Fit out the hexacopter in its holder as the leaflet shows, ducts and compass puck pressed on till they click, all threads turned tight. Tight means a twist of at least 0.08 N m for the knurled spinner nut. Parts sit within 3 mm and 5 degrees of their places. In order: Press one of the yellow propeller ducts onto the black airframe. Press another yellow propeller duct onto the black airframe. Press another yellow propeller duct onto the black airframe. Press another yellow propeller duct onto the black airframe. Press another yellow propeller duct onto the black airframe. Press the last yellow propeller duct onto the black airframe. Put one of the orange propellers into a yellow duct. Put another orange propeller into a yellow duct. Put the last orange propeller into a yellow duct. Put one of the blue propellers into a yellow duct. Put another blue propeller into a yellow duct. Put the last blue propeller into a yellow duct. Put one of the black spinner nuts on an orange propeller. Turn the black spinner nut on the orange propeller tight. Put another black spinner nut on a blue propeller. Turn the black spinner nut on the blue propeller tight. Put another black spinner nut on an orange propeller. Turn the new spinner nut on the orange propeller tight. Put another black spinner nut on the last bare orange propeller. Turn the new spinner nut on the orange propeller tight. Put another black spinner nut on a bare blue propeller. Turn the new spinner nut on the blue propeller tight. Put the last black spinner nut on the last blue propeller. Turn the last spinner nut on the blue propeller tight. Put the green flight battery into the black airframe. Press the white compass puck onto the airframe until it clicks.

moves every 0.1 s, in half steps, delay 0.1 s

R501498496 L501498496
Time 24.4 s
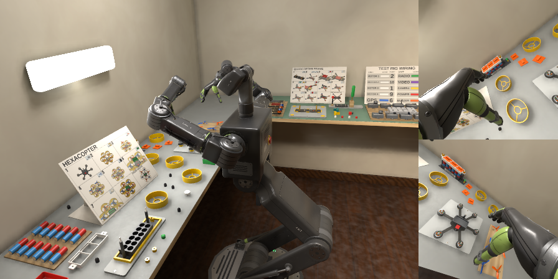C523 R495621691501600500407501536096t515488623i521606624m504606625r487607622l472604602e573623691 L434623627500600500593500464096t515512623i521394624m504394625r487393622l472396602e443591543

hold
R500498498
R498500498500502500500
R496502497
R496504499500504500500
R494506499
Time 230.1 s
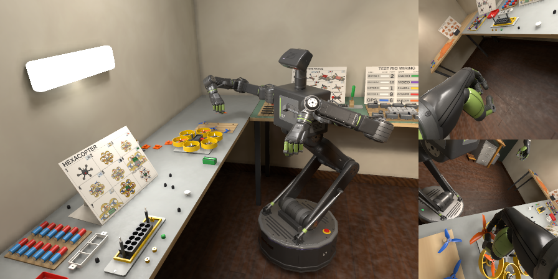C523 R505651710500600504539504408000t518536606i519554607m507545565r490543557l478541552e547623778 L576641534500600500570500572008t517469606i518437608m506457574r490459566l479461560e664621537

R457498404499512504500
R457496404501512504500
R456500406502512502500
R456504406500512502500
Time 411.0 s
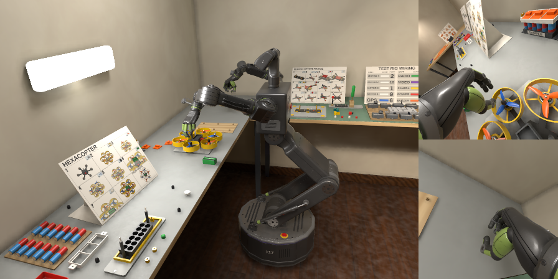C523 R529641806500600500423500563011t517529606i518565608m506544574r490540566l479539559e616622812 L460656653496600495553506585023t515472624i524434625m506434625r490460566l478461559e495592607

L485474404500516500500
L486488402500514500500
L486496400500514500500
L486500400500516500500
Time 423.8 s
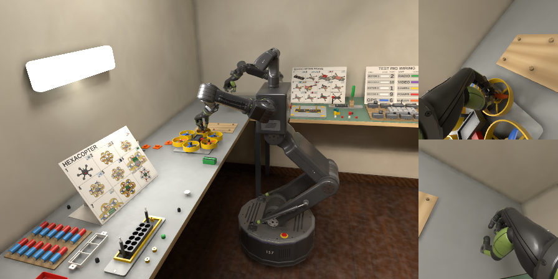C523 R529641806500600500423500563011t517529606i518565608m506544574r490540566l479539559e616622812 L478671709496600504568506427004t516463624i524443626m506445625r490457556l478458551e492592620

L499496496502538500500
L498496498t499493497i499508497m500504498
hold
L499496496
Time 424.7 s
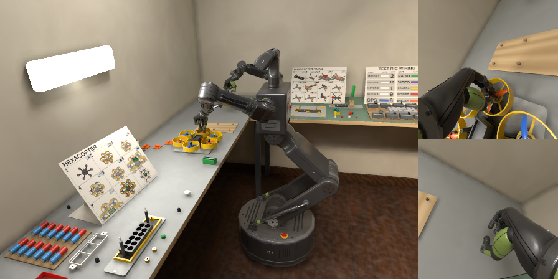C523 R529641806500600500423500563011t517529606i518565608m506544574r490540566l479539559e616622812 L478671709497600506547507412004t515463624i525444625m506445625r490457556l478458551e493590616

L499502496
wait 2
L500498498500500500500t499494498i498505498m500503499
L500500498t499497499i499502499m500501499
L499502496t500501500i500499500m500499500e494512497
Lt500503500i501497500m500497500e495512495
L501502496500498498500t500504500i500496500m500496500
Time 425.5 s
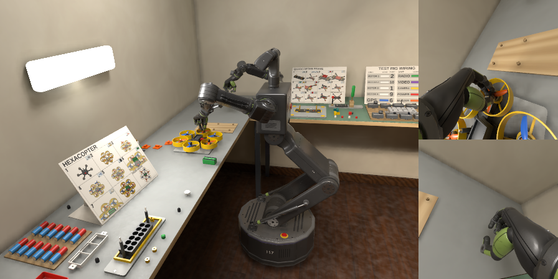C523 R529641806500600500423500563011t517529606i518565608m506544574r490540566l479539559e616622812 L478671709497600506547507412006t515464624i525443625m506444625r490457556l478458551e493591615

L500500498
Lt501500500i500499500
Lt500499500i500498500m500497500r500501502l500501501
Lt500500501r500502504l500501502
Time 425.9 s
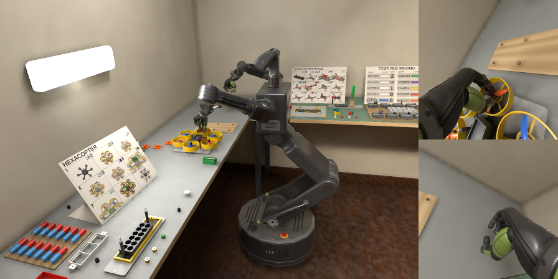C523 R529641806500600500423500563011t517529606i518565608m506544574r490540566l479539559e616622812 L478672709498600506548506412013t516467624i525439625m506440625r490457556l478458551e493591615

L507498505i499499500r500504505l501502505e495510503
L515498515498500502500r500502506l501501503e493510515
L507498518t500501500r500500504l501502504
L491498515r500499503l501502503
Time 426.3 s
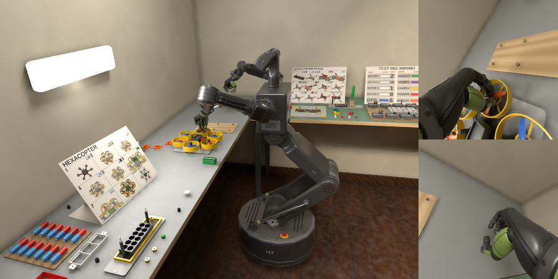C523 R529641806500600500423500563011t517529606i518565608m506544574r490540566l479539559e616622812 L479672710497600505548506412015t515468625i524438625m506438625r490460561l478460555e492593617

L485496503r500500502
L483498491r500500502l500500502
L480498486t497496499
L478498488t495495498
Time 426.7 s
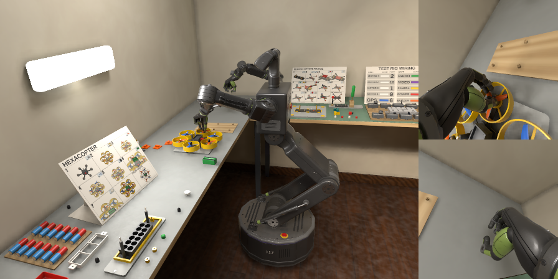C523 R529641806500600500423500563011t517529606i518565608m506544574r490540566l479539559e616622812 L477672712497600505548505412019t519472625i524438625m506438625r490460565l479462558e491593618

L481498484t494493498
L486498475t495491498
L500500467t499496499e501518462
L510500467t501501500e500524459
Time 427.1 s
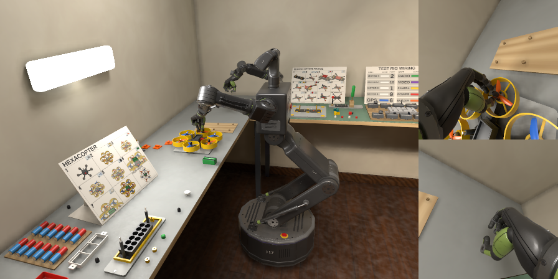C523 R529641806500600500423500563011t517529606i518565608m506544574r490540566l479539559e616622812 L474672708497600505548506412014t513467624i524438625m506438625r490460565l479461559e492593615

L514500482t502503501
L516498501
L521500510
L527498509
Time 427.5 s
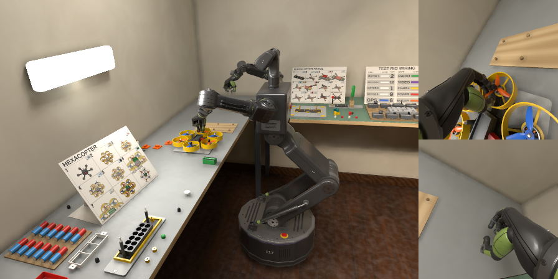C523 R529641806500600500423500563011t517529606i518565608m506544574r490540566l479539559e616622812 L475672705497600505548506413016t515468624i524438625m506438625r490460565l479461559e492596610

L531498510
L529498509i500507499
L523500506
L527500507i499506499
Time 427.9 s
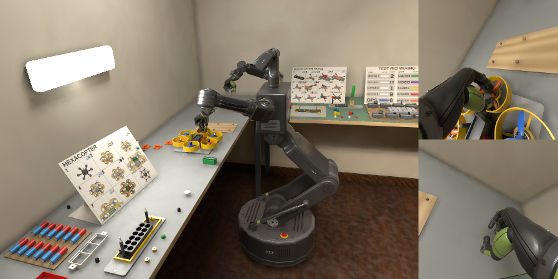C523 R529641806500600500423500563011t517529606i518565608m506544574r490540566l479539559e616622812 L480672708496600505548506413018t515469624i524437626m506434626r490460565l479461559e491596612

L516500513i500501499m501506499
L499498518i500499500m501508498
L481496517m500507498
L473496513m500502499
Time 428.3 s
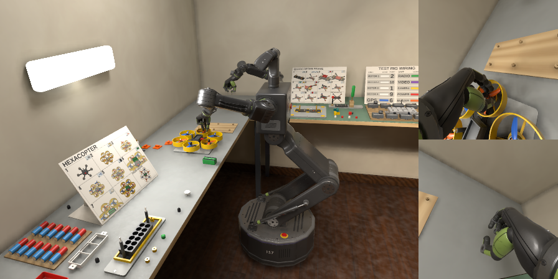C523 R529641806500600500423500563011t517529606i518565608m506544574r490540566l479539559e616622812 L482672711497600505548506412015t515469624i524439625m507438626r490460565l479461559e490596615

L475498501i500499500m500499500
L481498490r500500501
L480498488t497497499
L478498490t495496499
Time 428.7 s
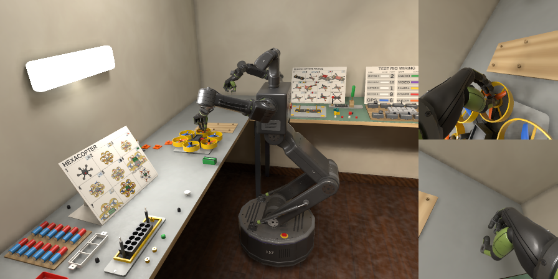C523 R529641806500600500423500563011t517529606i518565608m506544574r490540566l479539559e616622812 L477672712497600505548505412019t519472625i524438625m507439625r490460566l479461559e490596616

L481498484t495493498e504496489
L488500475t496492498e506496479
L502500468t500497500e507500471
L510498467t501501501e507502471
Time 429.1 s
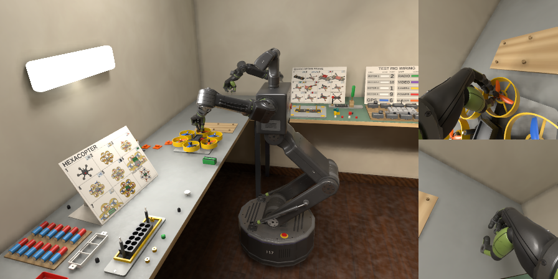C523 R529641806500600500423500563011t517529606i518565608m506544574r490540566l479539559e616622812 L474672708497600505548506412014t514467624i524438625m507438625r490460566l479461559e491596613

L515498483e505498487
L516498501
L521500510
L527500509
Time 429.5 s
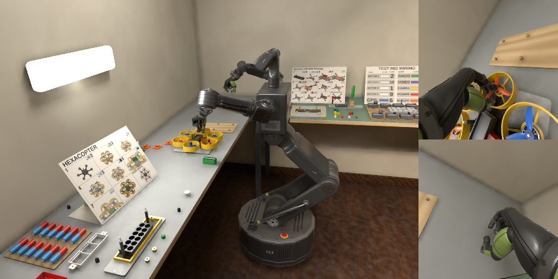C523 R529641806500600500423500563011t517529606i518565608m506544574r490540566l479539559e616622812 L476672705496600505548506413015t514468625i523437625m507438625r490460566l479461559e492596610

L531498510i501503500
L529498509i500507499
L525500509i499508498
L527500507i499506498
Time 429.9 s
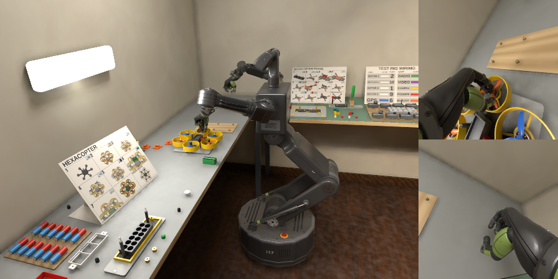C523 R529641806500600500423500563011t517529606i518565608m506544574r490540566l479539559e616622812 L480672708496600505548506413018t514468625i524437626m506435626r490460566l479461559e491596613

L516500511i500501500
L497498518i500498501m499508498
L481496517m499507498
L473496513i500499500m500502499
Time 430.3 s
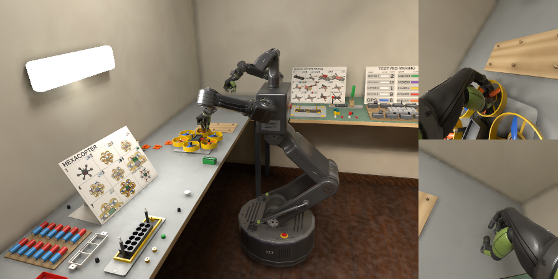C523 R529641806500600500423500563011t517529606i518565608m506544574r490540566l479539559e616622812 L482672711497600505548506412015t514468625i524439625m507437625r490460566l479461559e491596615

L475498501m500499500
L481498492
L480498488
L478498490t496496499
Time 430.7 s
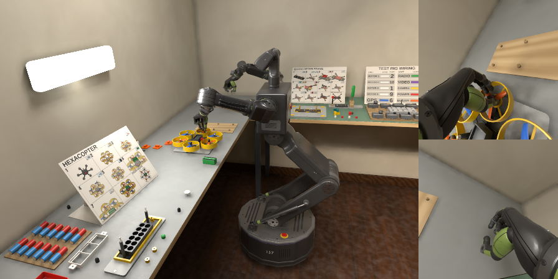C523 R529641806500600500423500563011t517529606i518565608m506544574r490540566l479539559e616622812 L477672712497600505548505412018t519472625i524438625m506439625r490460566l479461559e490596616

L481498484t495494498
L488500475t496492498
L500500467t499497499
L510500467t501500500
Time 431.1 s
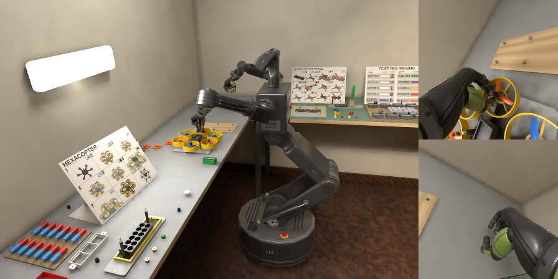C523 R529641806500600500423500563011t517529606i518565608m506544574r490540566l479539559e616622812 L474672708497600505548506412014t514468624i524438625m506439625r490460566l479461559e491597613

L515498483t502502500e505496487
L518498501e501494506
L521498510e498496512
L527498509e499498508
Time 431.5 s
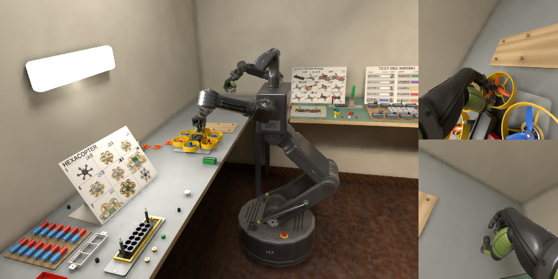C523 R529641806500600500423500563011t517529606i518565608m506544574r490540566l479539559e616622812 L476672705496600505548506413016t515468624i523437626m506439625r490460566l479461559e492596610

L531498510e498498510
L528498511i500507498
L525498509i500508498
L527500507t500499500i499505499
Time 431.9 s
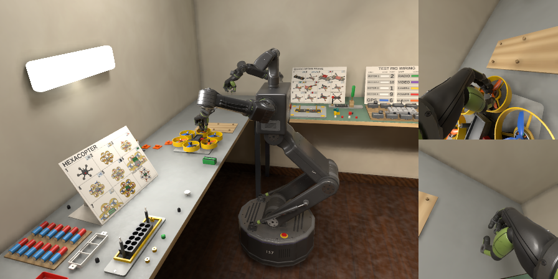C523 R529641806500600500423500563011t517529606i518565608m506544574r490540566l479539559e616622812 L479672707496600505548506413018t515469624i524435626m506437625r490460566l479461559e491596612

L513500507t500495499i499503499m501507497r500500498l500499499
L492500509t501491498i499503499m500511496r500500497l501500497
L479498502r500500497l501499497
L477498492t499504501i501497501m500501500r500500502l500500502
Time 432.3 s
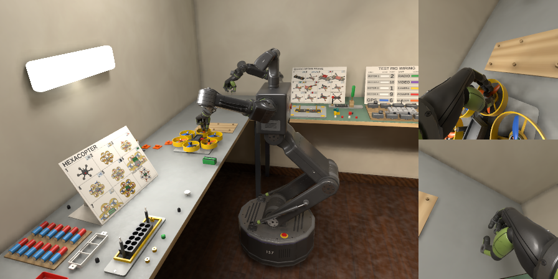C523 R529641806500600500423500563011t517529606i518565608m506544574r490540566l479539559e616622812 L481672710497600505548506412010t516464623i523441624m507437625r490459565l479461558e491596614

L484498489t499508502r500500502l500500502
L491498492t498507502r500500502
Lt499504501l500500501
hold
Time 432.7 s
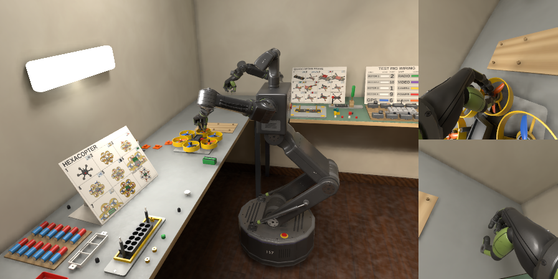C523 R529641806500600500423500563011t517529606i518565608m506544574r490540566l479539559e616622812 L478672708497600505548506412015t515468624i524439625m506438625r490460566l479461559e491596613

Lt499501500
hold
hold
L502500498
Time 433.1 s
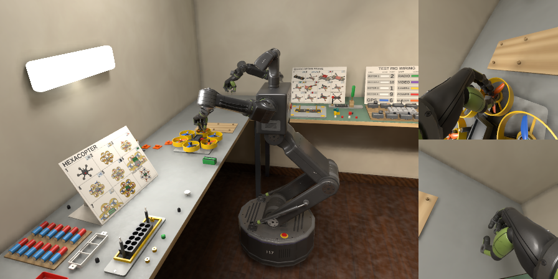C523 R529641806500600500423500563011t517529606i518565608m506544574r490540566l479539559e616622812 L478672709497600505548506412017t515470625i524438625m506438625r490460566l479461560e491596613

Lm500499501
Lt500499500
hold
hold
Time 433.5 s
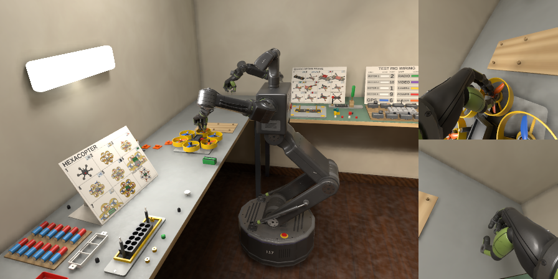C523 R529641806500600500423500563011t517529606i518565608m506544574r490540566l479539559e616622812 L478672709497600505548506412017t514470624i524438625m506438625r490460566l479461560e491596613

L511500508
L515500517t501498500
L505500517
L490498512
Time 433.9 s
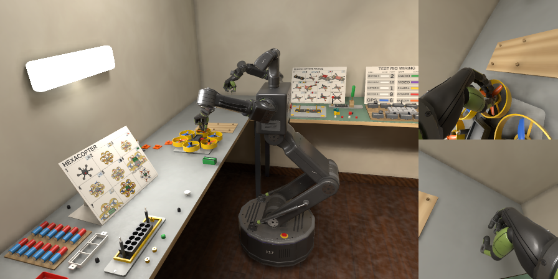C523 R529641806500600500423500563011t517529606i518565608m506544574r490540566l479539559e616622812 L479672711497600505548506412017t514469625i524438625m506437626r490460566l479461560e490596615

L484498501m500501499
L483498491
L480498488t497495499
L478498488
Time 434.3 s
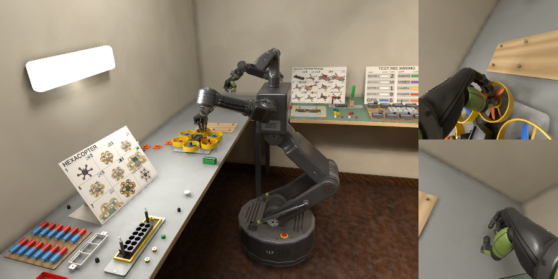C523 R529641806500600500423500563011t517529606i518565608m506544574r490540566l479539559e616622812 L477672712497600505548505412019t519472625i524438625m506438625r490460566l479461560e490597616

L479498482t494493498e505496487
L489498473t495492497e506496477
L502500468t499497499e507498473
L510498469t501501500
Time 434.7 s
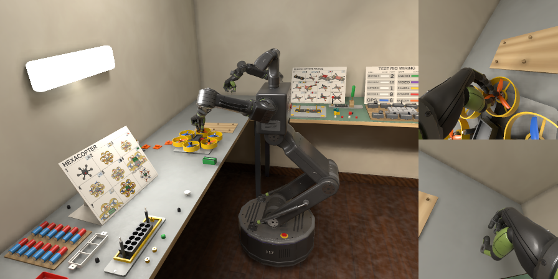C523 R529641806500600500423500563011t517529606i518565608m506544574r490540566l479539559e616622812 L474672708497600505548506412013t513467624i524438625m506438625r490460566l479461560e491596613

L515498486t502503501
L518500503
L522500510
L529500509
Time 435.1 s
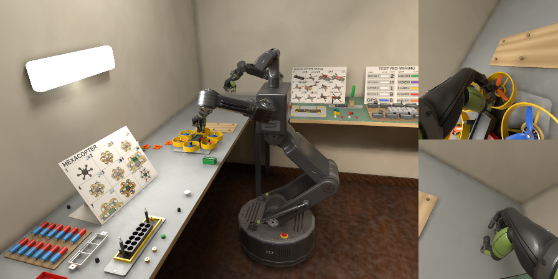C523 R529641806500600500423500563011t517529606i518565608m506544574r490540566l479539559e616622812 L475672705496600505548506413015t515468624i524438625m506438625r490460566l479461560e492596610

L533500510
L527498509i499507498
L527500507i499508498
L531500510t504498500i500509498m500500501
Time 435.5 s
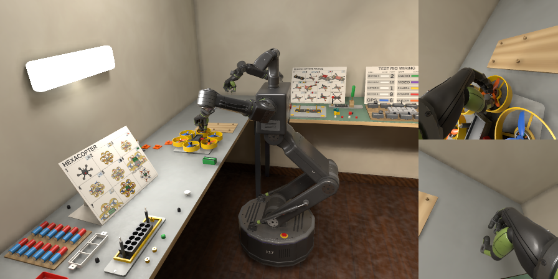C523 R529641806500600500423500563011t517529606i518565608m506544574r490540566l479539559e616622812 L479672707496600505549506413020t511470624i524432626m506438625r490460566l479461560e491596612

L525498519t506497500i500510498
L513498527t508496500i500511498
L501496527t511494500i500510498
L492496521t512491499i501508498
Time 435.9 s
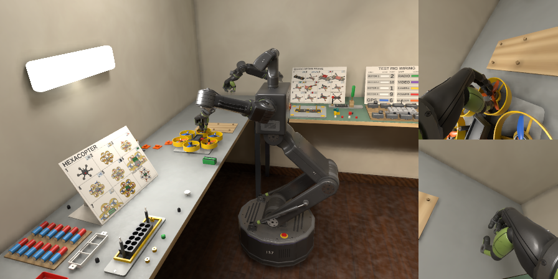C523 R529641805500600500423500563011t517529606i518565608m506544574r490540566l479539559e616622812 L479672709495600504549506413023t508475625i523437626m506438626r490460566l479461560e491596615

L490498508t512491499
L487502495502500498500t509490498i500502499
L481502492i500496501
L479502492t502489497i500494502
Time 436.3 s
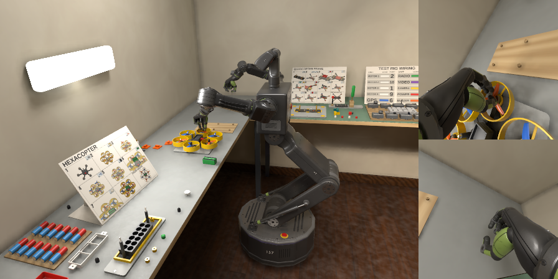C523 R530641806499600500423500563011t517529606i518565608m506544574r490540566l479539559e616622812 L477671711497600505548506412017t519473626i524444624m506438626r490460566l479461560e490596616

L483502485t500489497i500495501
L487502473t496488497e506498479
L496502469t494490497
L506500471t495495498
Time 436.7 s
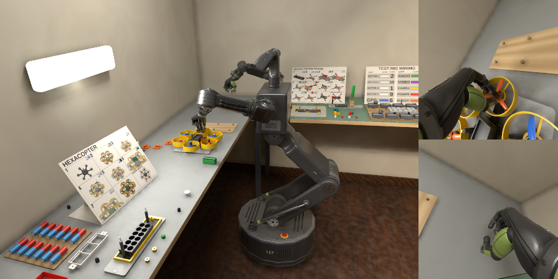C523 R529641806500600500423500563011t517529606i518565608m506544574r490540566l479539559e616622812 L474672708497600505548506412013t522466624i523438625m506438626r490460566l479461560e491596613

L515498486t495505501
L518498503t496507502
L522498510t498506502
L527498509t499503501i501500500
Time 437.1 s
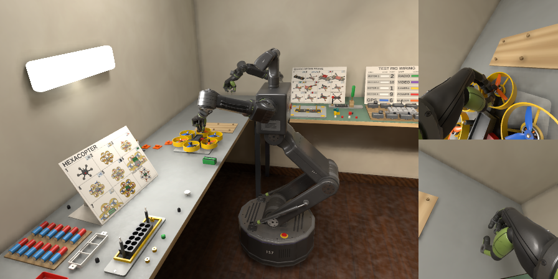C523 R529641806500600500423500563011t517529606i518565608m506544574r490540566l479539559e616622812 L476672705497600505549506413012t516465623i523438625m506438626r490460566l479461560e492597610

L530498512
L528500511i501507499
L525502507i500507498
L526502505i500506499m500502499
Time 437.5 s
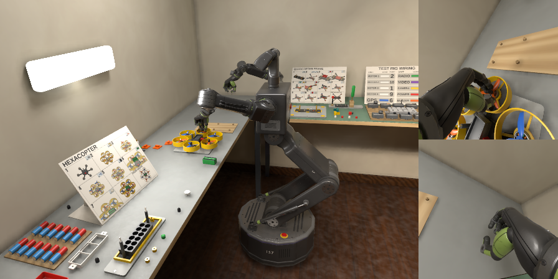C523 R529641806500600500423500563011t517529606i518565608m506544574r490540566l479539559e616622812 L480672708496600505549507413017t515468624i524437626m506435627r490460566l479461560e491597613

L511502508i500502499m500506497
L490500508i500499500m500508497
L478498498m500507497
L478498490i500498501
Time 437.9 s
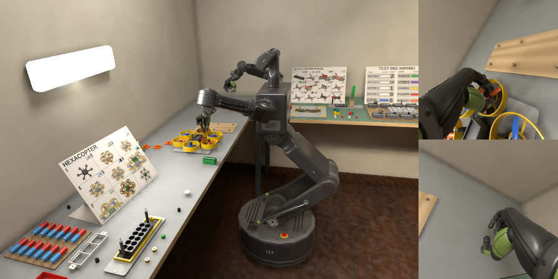C523 R529641806500600500423500563011t517529606i518565608m506544574r490540566l479539559e616622812 L481672710497600505548506412015t515468624i524440625m506437625r490460566l479461560e491597614

L485498491m500503499
Lm500500501
Lm500498501
hold
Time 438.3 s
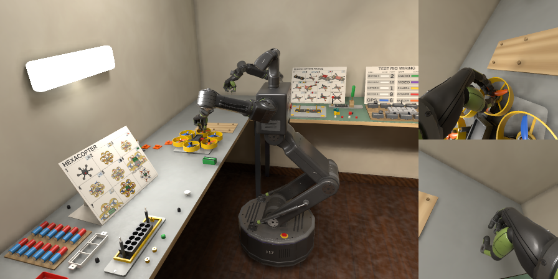C523 R529641806500600500423500563011t517529606i518565608m506544574r490540566l479539559e616622812 L478672709497600505548506413014t515468624i524438625m506440624r490460566l479461560e491597613

Lm500498501
L501498496
hold
L502498498
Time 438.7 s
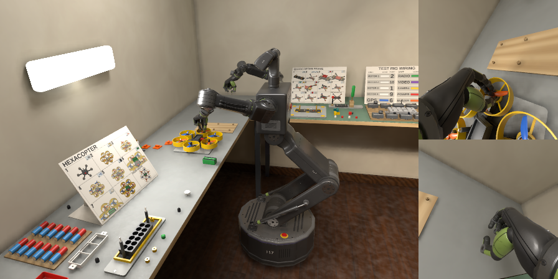C523 R529641806500600500423500563011t517529606i518565608m506544574r490540566l479539559e616622812 L478672709497600505548506413015t515468624i524438626m506438625r490460566l479461560e491597613

L511496508
L517494517
L505496517
L490496512
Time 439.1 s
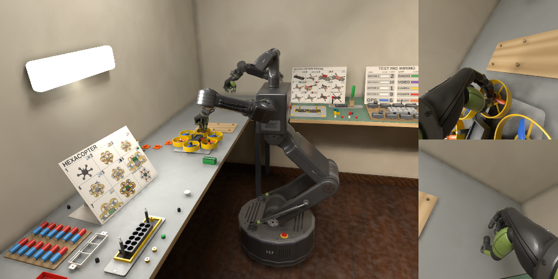C523 R529641806500600500423500563011t517529606i518565608m506544574r490540566l479539559e616622812 L480672711497600505548506412016t515468624i524438626m506438626r490460566l479461560e490597616

L484498501e501494506
L483500491
L482500488t498495499
L478498488t496495499
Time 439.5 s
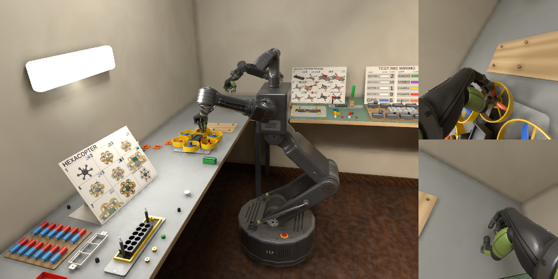C523 R529641806500600500423500563011t517529606i518565608m506544574r490540566l479539559e616622812 L477671712497600505548506412020t518472625i524438626m506438626r490460566l479461560e490596617

L479498480t494493499
L485500473t494491498
L500502467t498495499
L510498469t501501500
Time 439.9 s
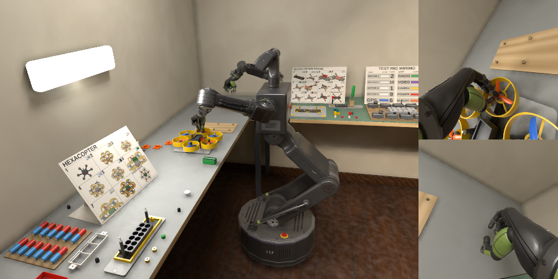C523 R529641806500600500423500563011t517529606i518565608m506544574r490540566l479539559e616622812 L474672707497600505548506413013t513466624i524438626m506438626r490460566l479461560e491597611

L517496487
L520498504
L522500510t501501500
L529500509
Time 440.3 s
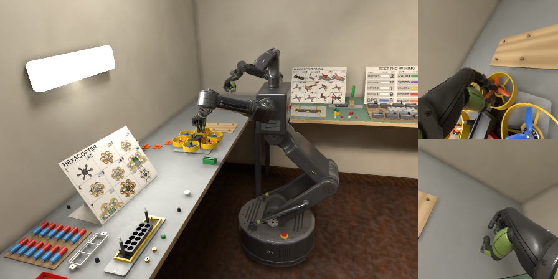C523 R529641806500600500423500563011t517529606i518565608m506544574r490540566l479539559e616622812 L476672705496600505549506413016t514468624i524435626m506438626r490460566l479461560e492597610

L531500510i500505499
L525498509i499507498
L525500507i499507498
L525500507
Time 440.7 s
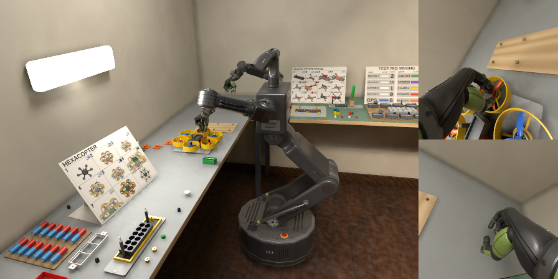C523 R529641806500600500423500563011t517529606i518565608m506544574r490540566l479539559e616622812 L480672708496600505549506413017t515468624i524437626m506435627r490460566l479461560e491597612

L509500508i500499500m501507497
L488498508m500508497
L478498500i500498501m500507497
L478500490m500505498e503494496
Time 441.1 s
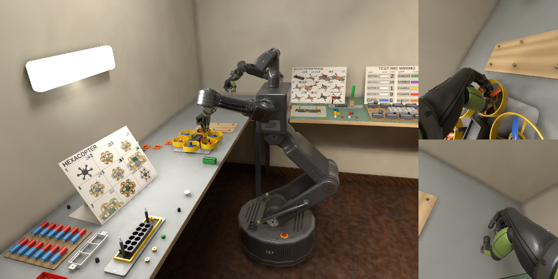C523 R529641806500600500423500563011t517529606i518565608m506544574r490540566l479539559e616622812 L481672710497600505548506413015t515468624i524439625m507437625r490460566l479461560e491597614

L486498489m500503499
Lm500500501
Lm500497501
Lm500497501
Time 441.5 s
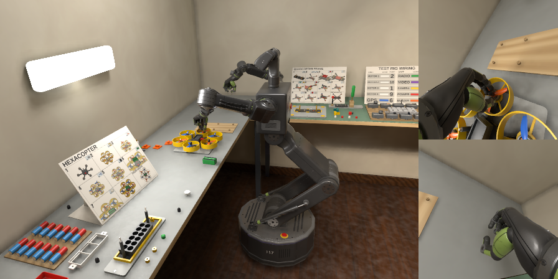C523 R529641806500600500423500563011t517529606i518565608m506544574r490540566l479539559e616622812 L478672709497600505548506413014t515468624i524438626m507441624r490460566l479461560e491596613

hold
hold
L503502496498462500500t500501500e490524512
L502502498498422500500
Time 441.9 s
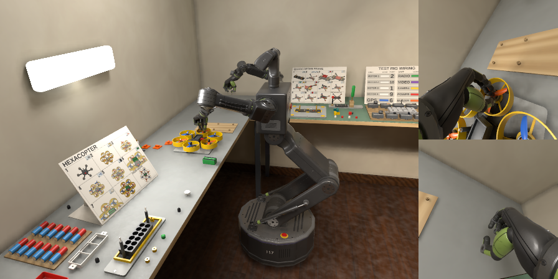C523 R529641806500600500423500563011t517529606i518565608m506544574r490540566l479539559e616622812 L478672708497600504558505418015t515468624i524438626m507438625r490460566l479461560e490598614

L502498500502402502500
L502496502502392502500
L504498503500386502500
L504500503500382502500
